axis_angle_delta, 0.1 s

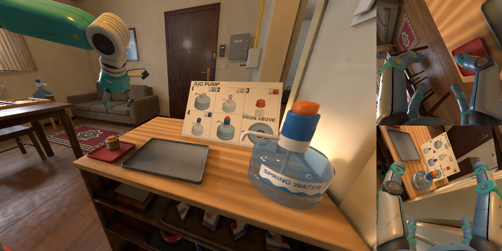R 252 -195 523, 63 60 -50, 73 -68 10, 126, tips 0 -73 123, 72 0 123, 0 72 123, -72 0 123. L 375 519 216, 25 63 -73, 49 -73 -47, 67, tips 0 40 123, 40 0 123, 0 -40 122, -40 0 123. Head 35 22. Camera 153 54 295, 76 54 -37, 58 -82 0

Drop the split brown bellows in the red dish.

done
